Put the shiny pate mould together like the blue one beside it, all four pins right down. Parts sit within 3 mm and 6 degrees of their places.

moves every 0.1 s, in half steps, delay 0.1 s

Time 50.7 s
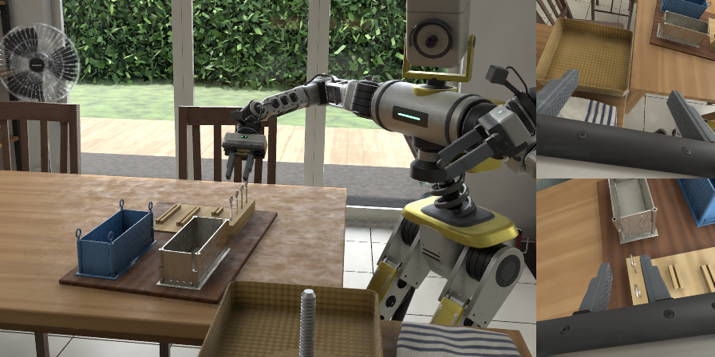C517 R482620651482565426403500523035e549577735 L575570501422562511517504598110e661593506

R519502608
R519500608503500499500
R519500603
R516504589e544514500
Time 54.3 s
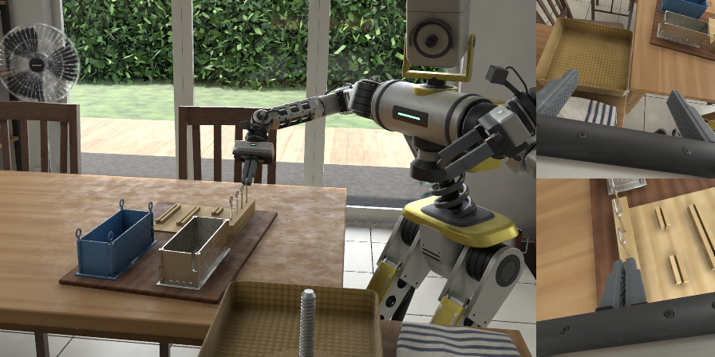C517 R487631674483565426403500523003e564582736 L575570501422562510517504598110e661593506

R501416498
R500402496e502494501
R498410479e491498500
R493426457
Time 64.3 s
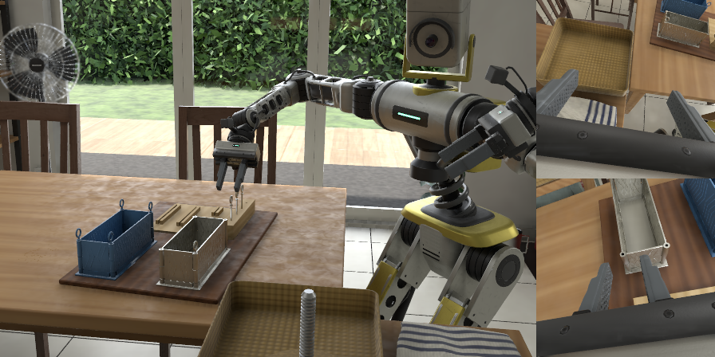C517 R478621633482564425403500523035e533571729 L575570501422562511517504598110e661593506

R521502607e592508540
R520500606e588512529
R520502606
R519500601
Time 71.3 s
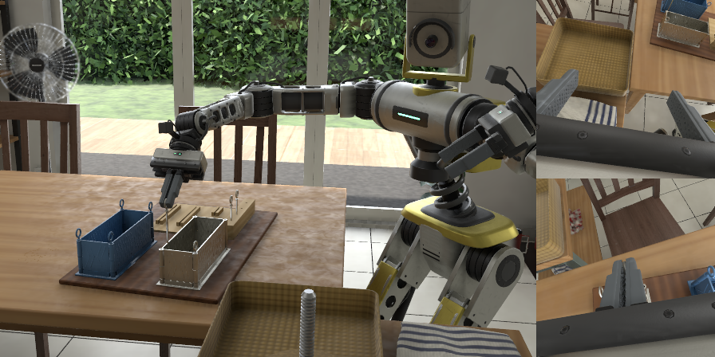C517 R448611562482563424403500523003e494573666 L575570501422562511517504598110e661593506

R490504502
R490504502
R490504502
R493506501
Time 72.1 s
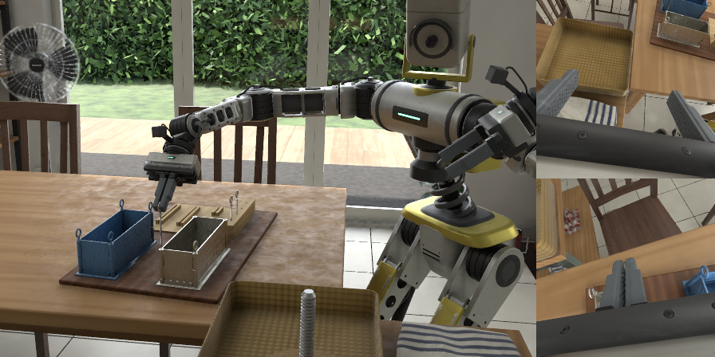C517 R445614563482563424403500523003e494575665 L575570501422562511517504598110e661593506

R500510500
R500510500
R499512502
R500512500
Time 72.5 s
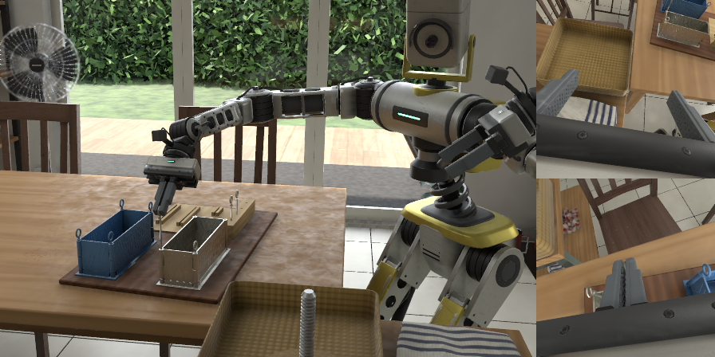C517 R445616563482563424403500523003e494576665 L575570501422562511517504598110e661593506

R500512500
R500512500
R500510500
R500510500
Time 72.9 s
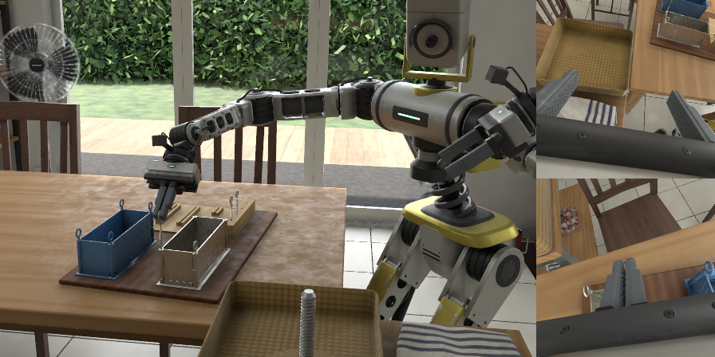C517 R445619563482563424403500523003e494577665 L575570501422562511517504598110e661593506

R500512500
R500512500
R500510500
R500510500
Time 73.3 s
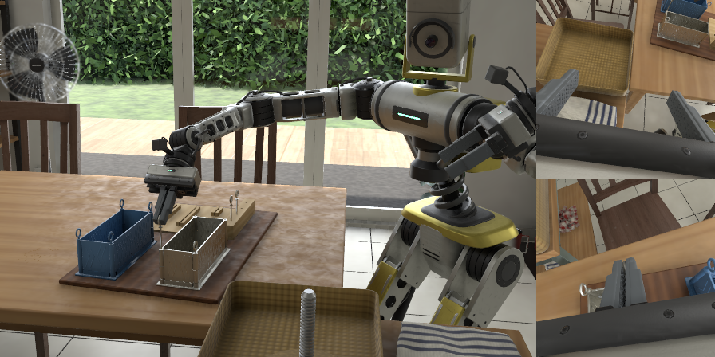C517 R445621563482563424403500523003e494579665 L575570501422562511517504598110e661593506

R500510500
R500512500
R500512500
R500512500
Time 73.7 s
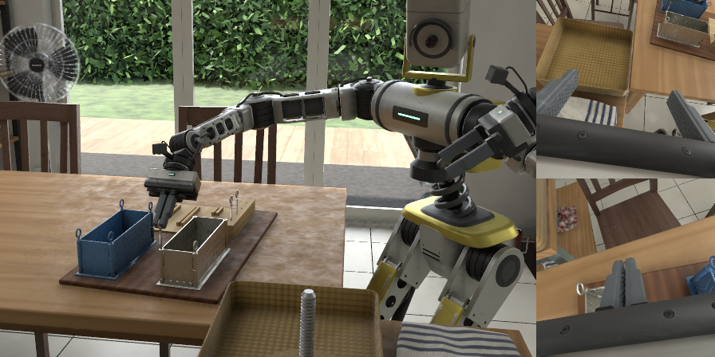C517 R445624563482563424403500523003e494580664 L575570501422562511517504598110e661593506

R500510500
R500510500
R500512500
R500512500
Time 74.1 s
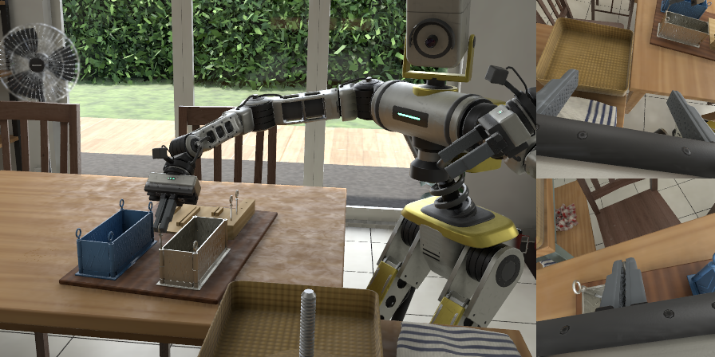C517 R445626563482563424403500523003e494581664 L575570501422562511517504598110e661593506

R500512500
R501510498
R501510498
R500510500
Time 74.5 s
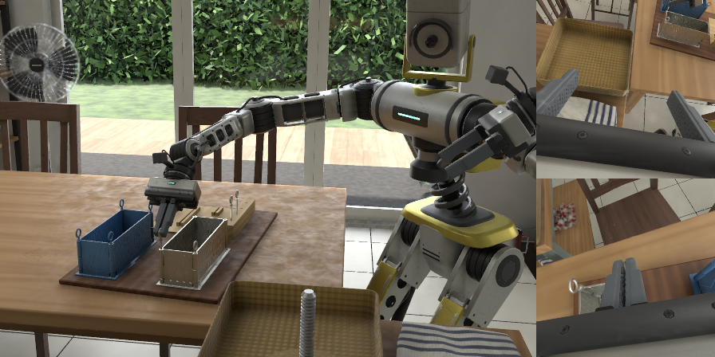C517 R445628563482563424403500523003e495583663 L575570501422562511517504598110e661593506

R500512500
R500512500
R500512500
R500510500
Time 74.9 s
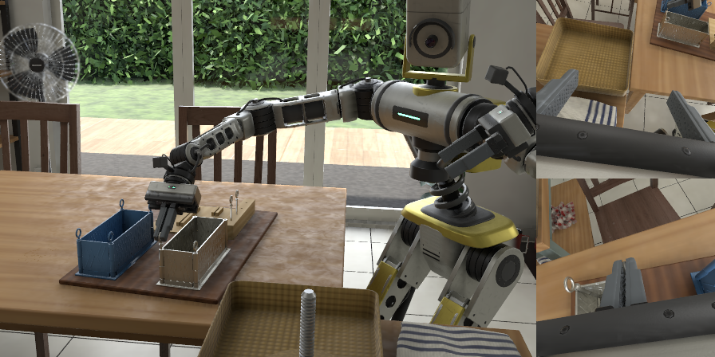C517 R445631563482563424403500523003e495584663 L575570501422562511517504598110e661593506

R500510500
R500510500
R500512500
R500508500
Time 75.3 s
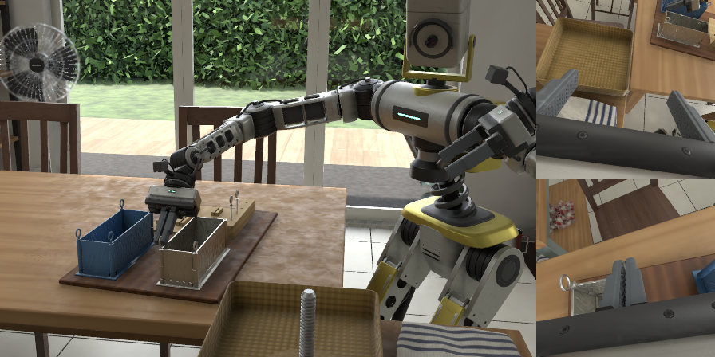C517 R445633563482563424403500523003e495585663 L575570501422562511517504598110e661593506

hold
R500504500501500498500
hold
hold
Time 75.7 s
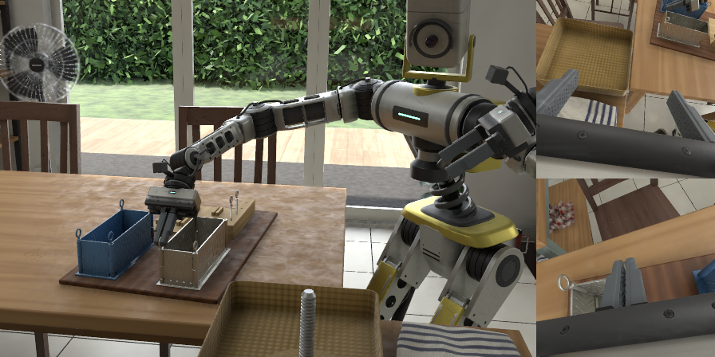C517 R445633563483563424403500523003e495585663 L575570501422562510517504598110e661593506

R500504500500500500532
hold
hold
hold
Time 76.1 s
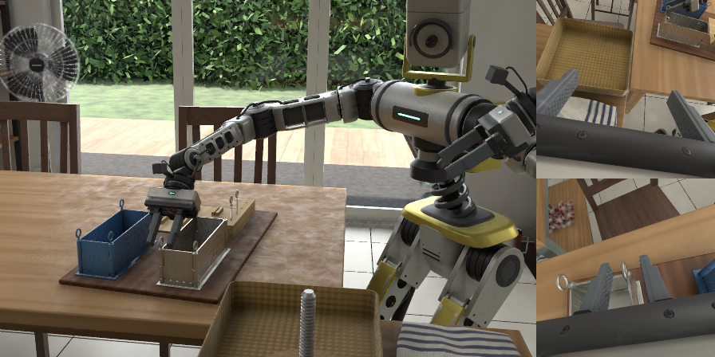C517 R445634563483563424403501523035e495586663 L575570501422562511517504598110e661593506

R502498501
R502494505
R502482514e496480518
R507466528
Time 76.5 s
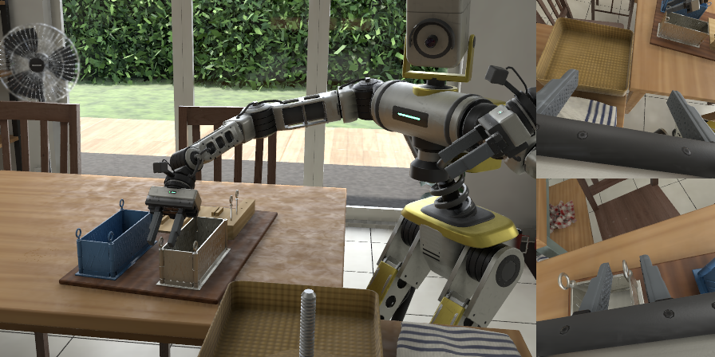C517 R445632564483563424403500523035e495584664 L575570501422562511517504598110e661593506

R515458549
R528460574503500499500
R535468591
R541478598
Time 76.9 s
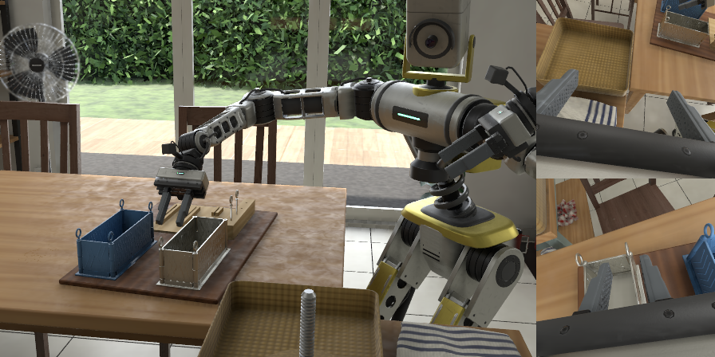C517 R450624579482564425403500523035e496577681 L575570501422562511517504598110e661593506

R542484601503500499500
R542488601
R542490601503498499500
R541494602503498499500
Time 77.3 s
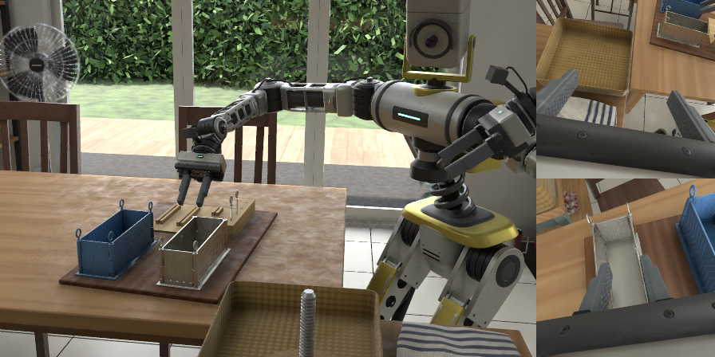C517 R459621600482565426403500524035e505574703 L575570501422562511517504598110e661593506

R541498602
R544500601503500499500
R544502601
R542502601503498499500
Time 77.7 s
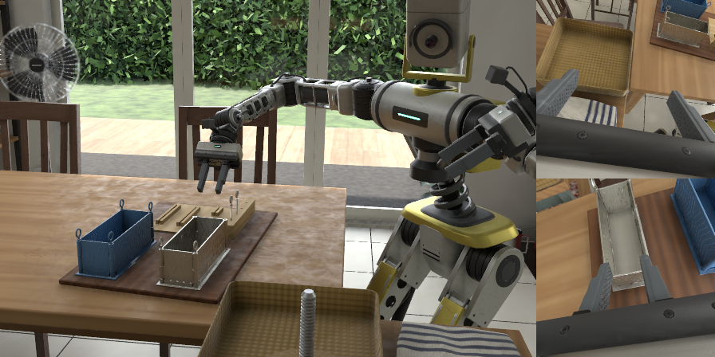C517 R468620622482566427403500524035e520572720 L575570501422562511517504598110e661593506

R541502602503498499500
R541500602
R541500598503500499500
R538500595e584492537
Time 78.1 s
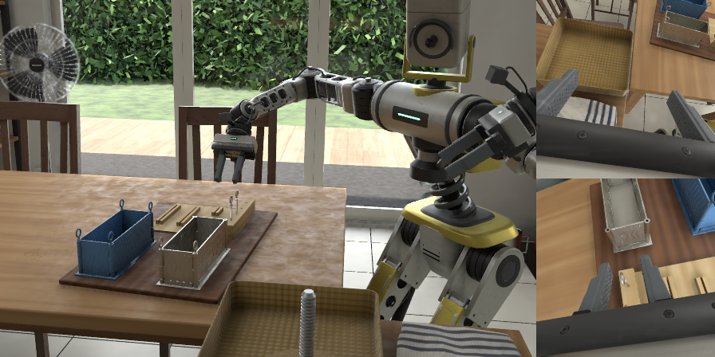C517 R477620644483567428403500524035e539568731 L575570501422562511517504598110e661593506

R534504584503498499500
R527506565
R519512544
R511514525
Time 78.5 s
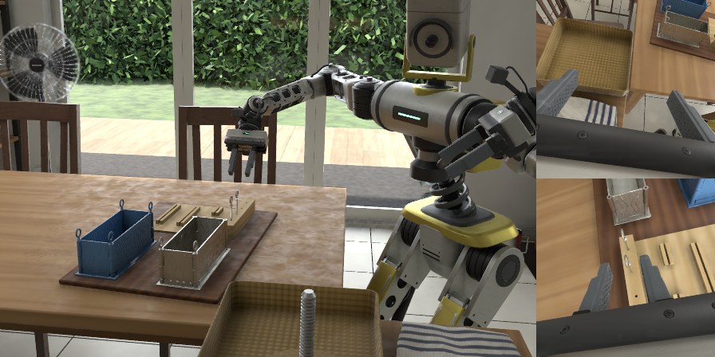C517 R483622659483568428403500523035e552568735 L575570501422562511517504598110e661593506

R503512512
R500510504
hold
hold
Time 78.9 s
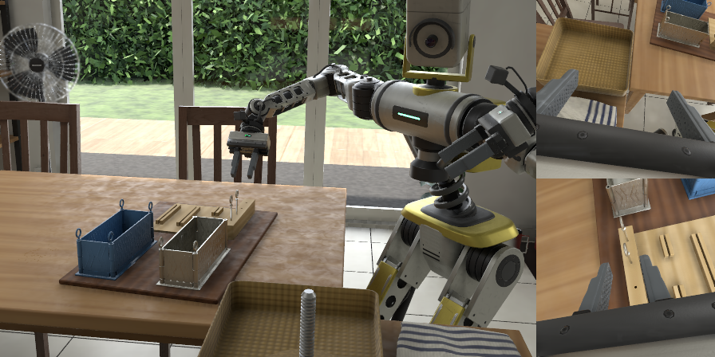C517 R484624660483568428403500523035e553568736 L575570501422562511517504598110e661593506

hold
R497502497
R498508490502500501492
R495520478
R492530465500502500488
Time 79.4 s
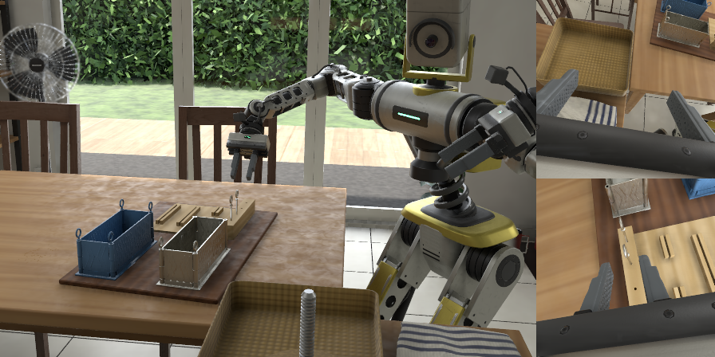C517 R483626658483568429403500523027e550568735 L575570501422562511517504598110e661593506

R489534462
R492532465500500500497
R492524474
R495516482
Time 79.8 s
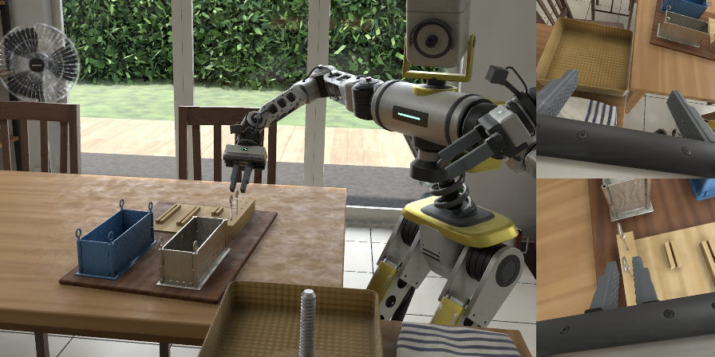C517 R481632651483568429403500523018e542569733 L575570501422562510517504598110e661593506

R498508490
R500504496
hold
hold
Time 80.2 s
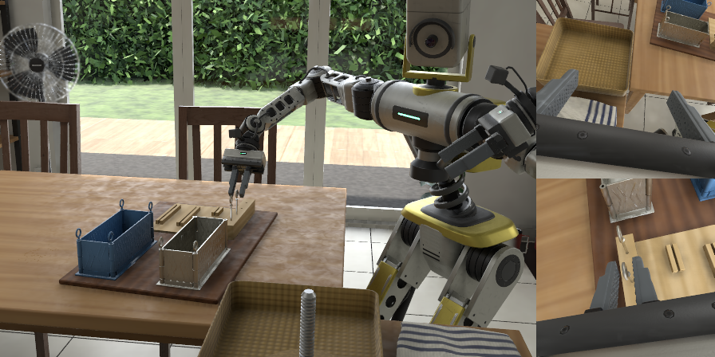C517 R481634649483568429403500523018e541569732 L575570501422562511517504598110e661593506

R500500500500500500482
hold
hold
hold
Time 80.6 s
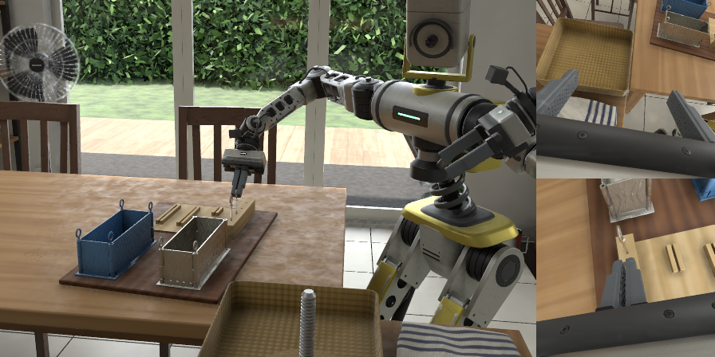C517 R481634649483568429403500523003e541569732 L575570501422562511517504598110e661593506

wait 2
R500496500
R500488500
R500470500
R501452498
R499430493
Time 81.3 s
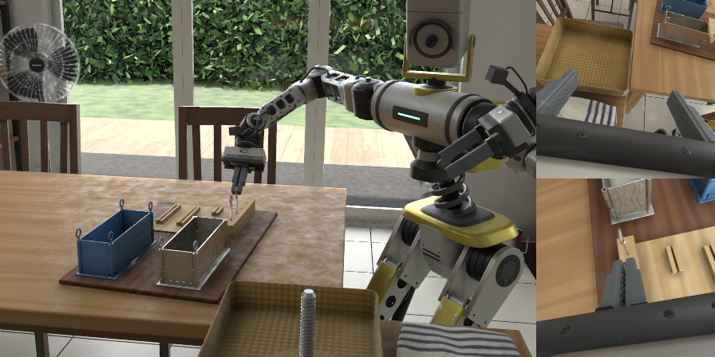C517 R481629649483568429403500523003e543568733 L575570501422562511517504598110e661593506

R500414485
R500408471e495502497
R500414458e481508493
R501438436
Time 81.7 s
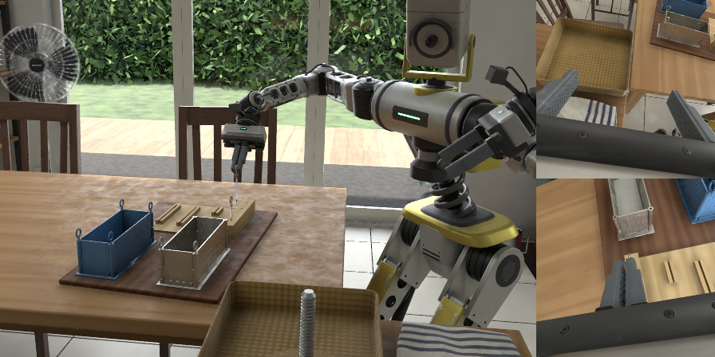C517 R481611645483568429403500523003e542568733 L575570501422562510517504598110e661593506

R501464417
R500488405
R499502401497500501500
R501510408
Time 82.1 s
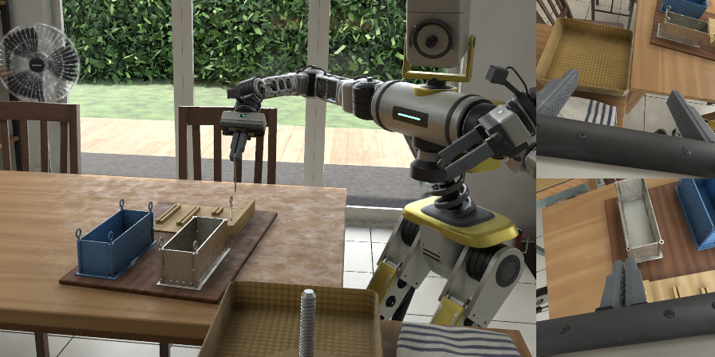C517 R481605627483568429403500523003e527570725 L575570501422562510517504598110e661593506

R500514419498500499500
R500518438
R500520458
R501520478
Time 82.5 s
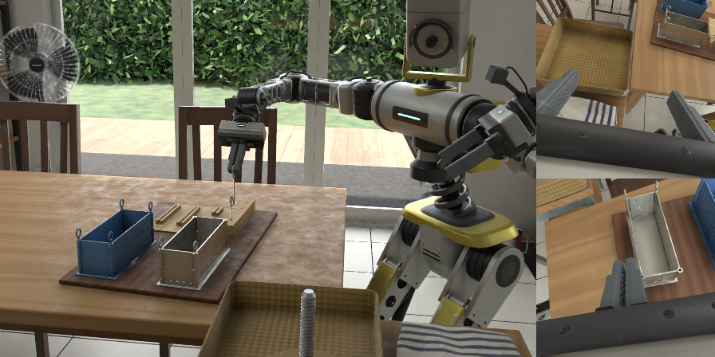C517 R481608610483568428403500523003e517572717 L575570501422562510517504598110e661593506

R502516492
R501510498
R500504500
hold
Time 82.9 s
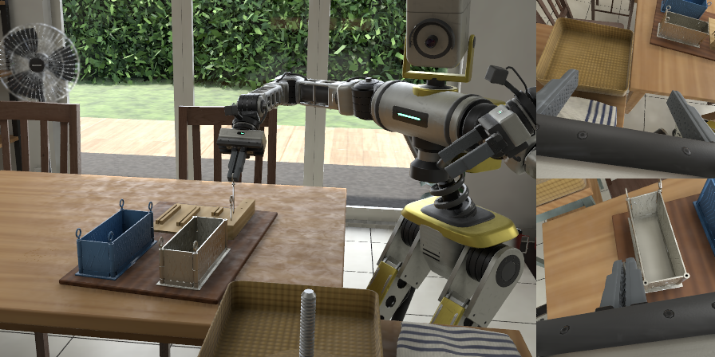C517 R481611609483568428403500523003e516573716 L575570501422562510517504598110e661593506

hold
hold
R496502500
R490504502
R490504502
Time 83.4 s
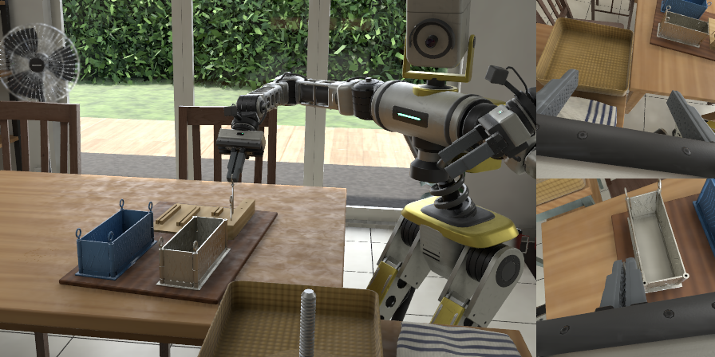C517 R480611609483568428403500523003e516573716 L575570501422562511517504598110e661593506

R490502502
R488502501499500502500
R488504501
R490504502
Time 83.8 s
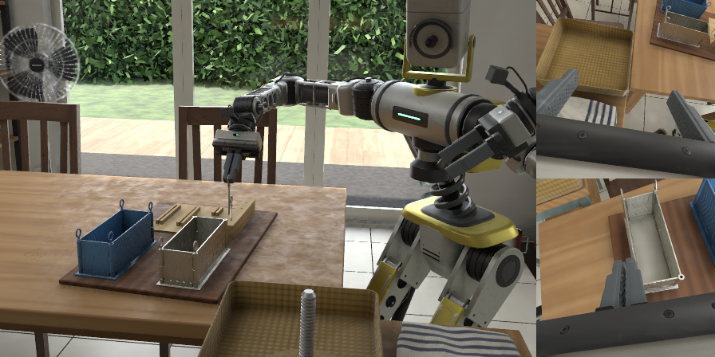C517 R478612610483567428403500523003e515573716 L575570501422562511517504598110e661593506

R490504502
R492506503
R495508502
R497510501e499494502
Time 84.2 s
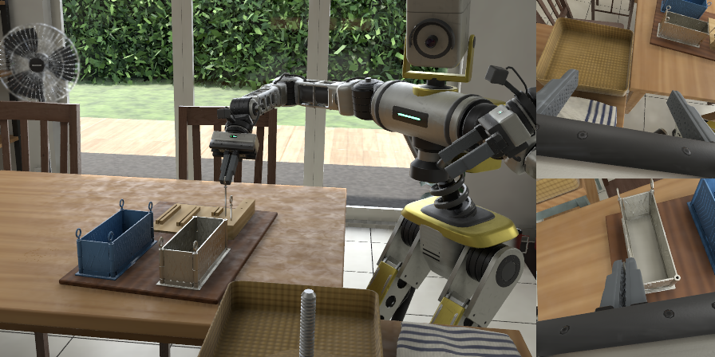C517 R476613610483567428403500523003e515573715 L575570501422562511517504598110e661593506

R498512499
R498510499
R500512500
R500512500
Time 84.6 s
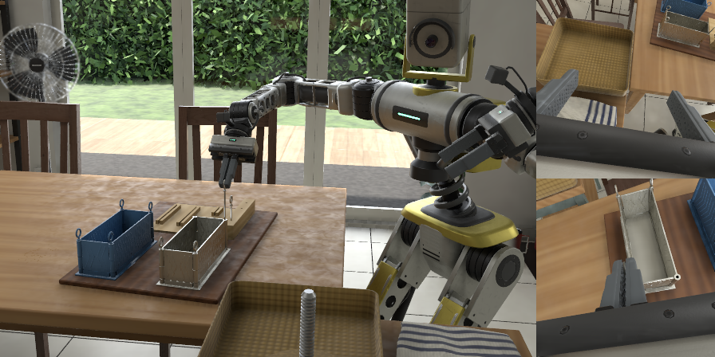C517 R476616610483567428403500523003e515573715 L575570501422562511517504598110e661593506

R500512500
R500510500
R500510500
R499512502
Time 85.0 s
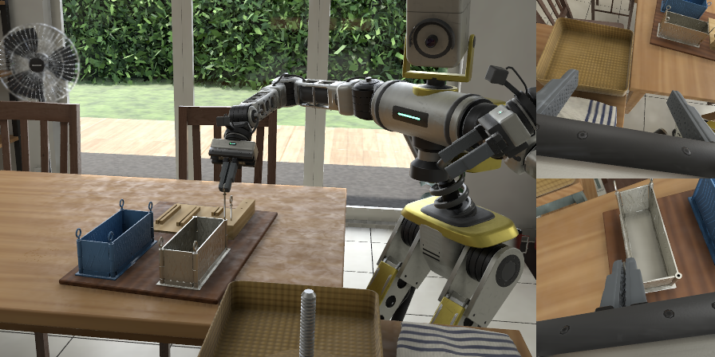C517 R476618610483567428403500523003e515573715 L575570501422562511517504598110e661593506

R499512502
R500510500
R500510500
R500512500
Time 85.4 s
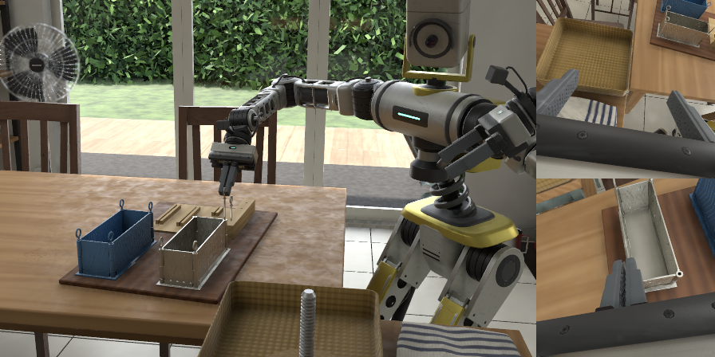C517 R476620610483567428403500523003e515574715 L575570501422562511517504598110e661593506

R500512500
R500510500
R502510501
R502512501
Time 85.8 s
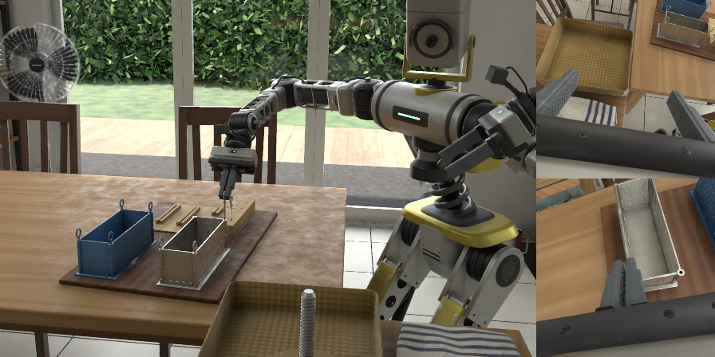C517 R476623610483567428403499523003e515574715 L575570501422562511517504598110e661593506

R500512500498500499500
R498512499
R500510500
R500510500
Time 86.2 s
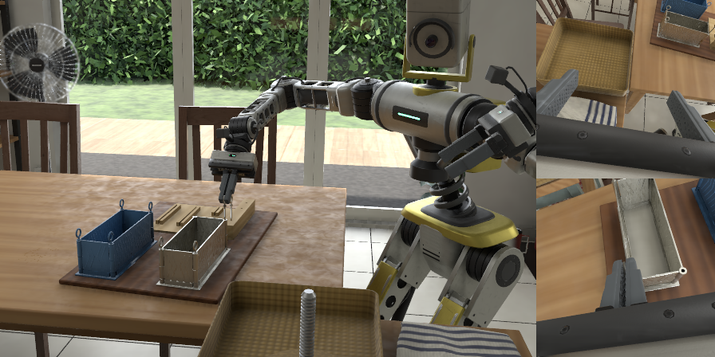C517 R476625610483567427403500523003e515575715 L575570501422562511517504598110e661593506

R500512500
R500512500
R500510500
R499510502
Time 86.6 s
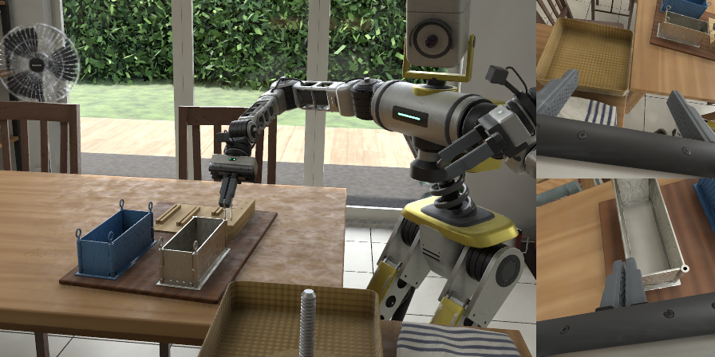C517 R476628610483567428403500523003e514576714 L575570501422562511517504598110e661593506

R499510502
R500512500
R500512500
R500512500
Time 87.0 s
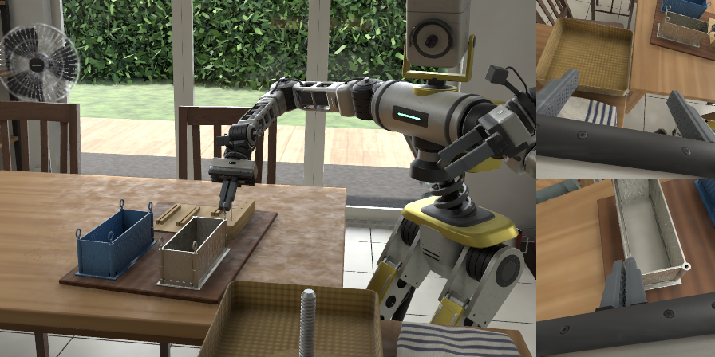C517 R476630610483567428403500523003e514576714 L575570501422562511517504598110e661593506

R500510500
R500510500
R500512500
R502512501
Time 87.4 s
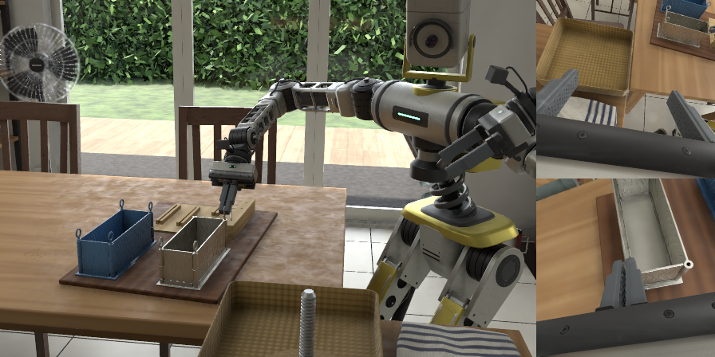C517 R476632610483567427403500523003e514577714 L575570501422562511517504598110e661593506

R500510500
R500506500
hold
hold
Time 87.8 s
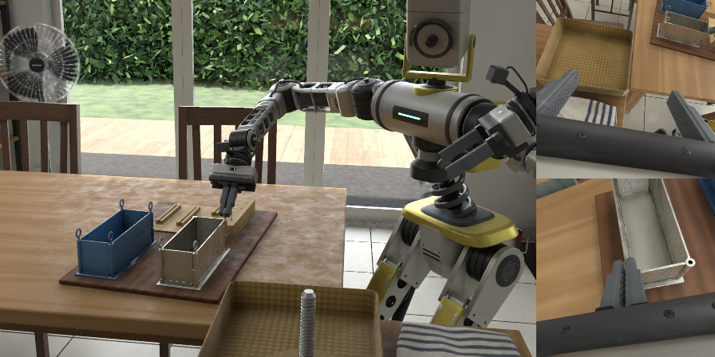C517 R476633610483567427403500523003e514577714 L575570501422562511517504598110e661593506

R500500500
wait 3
R500500500500500500532
hold
hold
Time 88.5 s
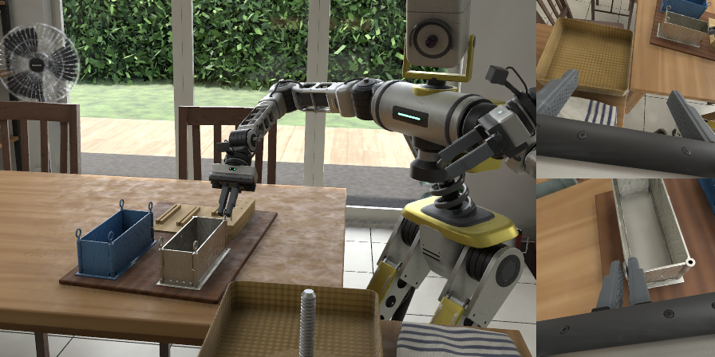C517 R476633610483567428403500523035e514577714 L575570501422562511517504598110e661593506

hold
hold
R501498503
R502492510
R504474520
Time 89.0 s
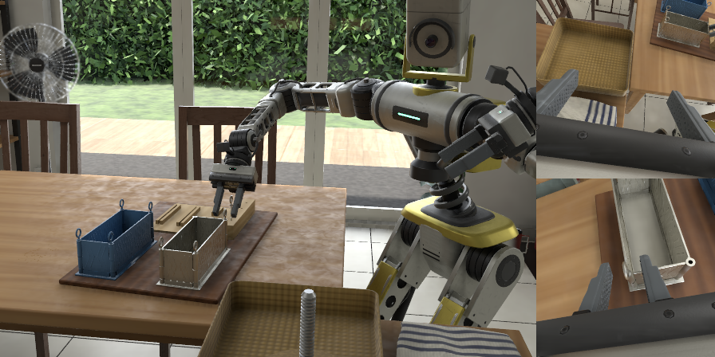C517 R476633611483567428403500523035e515577714 L575570501422562511517504598110e661593506

R506460536
R509450557
R511452578
R511466591
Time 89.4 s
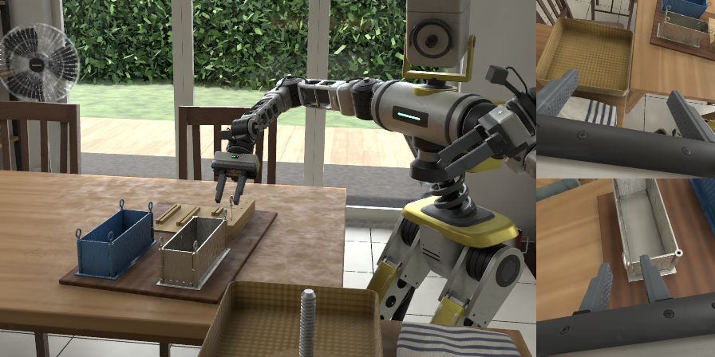C517 R477624621483567428403500523035e524572723 L575570501422562511517504598110e661593506

R511484595
R511496591
R508500578
R505506562
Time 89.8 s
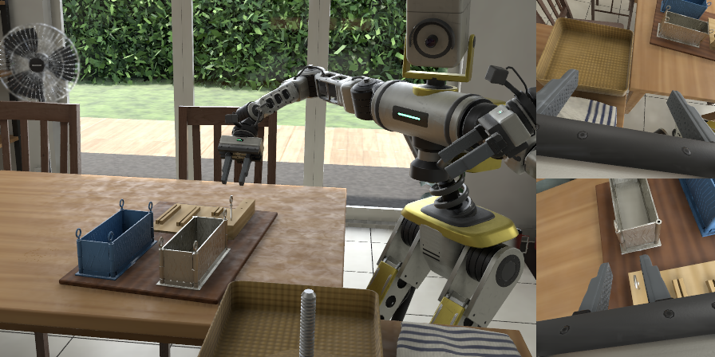C517 R480621640483567427403500523035e539567731 L575570501422562511517504598110e661593506

R504510544
R503514523
R499514511
R499510502
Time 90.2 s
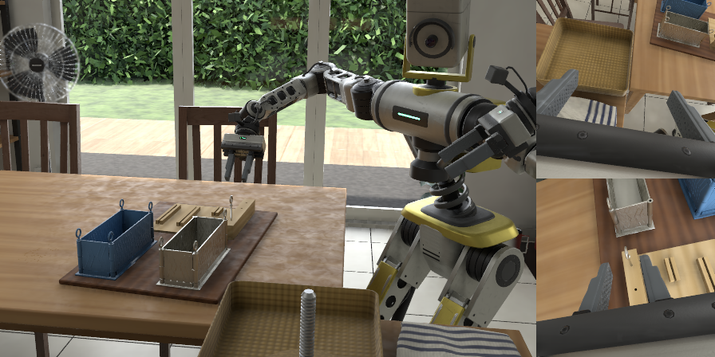C517 R480623648483567427403500523035e543566733 L575570501422562511517504598110e661593506

R500504500
hold
hold
R500504496
R500508491500498500492
